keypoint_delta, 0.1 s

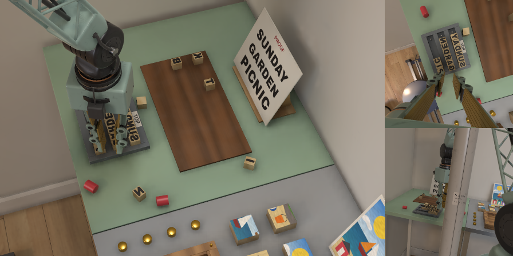R -171 1201 818, 0 100 1, 99 0 -12, 29. Camera 1274, 1 81 58, 100 -1 0

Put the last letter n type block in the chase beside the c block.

R542500444509500517495500479
